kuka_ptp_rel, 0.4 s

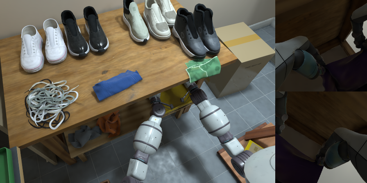R joints 59 12 -4 92 -28 -7 41, 982 -263 510, 89 0 -46, 46 -1 89, 0, tips 20 50 154, 31 65 156, 6 63 154. L joints 80 15 -52 84 -65 -30 97, 983 -93 512, 85 -26 -46, -44 14 -89, 0, tips 21 -50 152, 29 -67 155, 6 -64 153. Torso joints 90. Base. Camera 342 345 1495, 50 -25 -83, -43 -90 1

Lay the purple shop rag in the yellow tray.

R: PTP_REL {A1 -1.60, A2 6.88, A3 -5.92, A4 4.40, A5 6.16, A6 -10.43, A7 0.83}
L: PTP_REL {A1 1.11, A2 2.93, A3 -4.15, A4 4.60, A5 17.56, A6 -4.82, A7 -12.29}
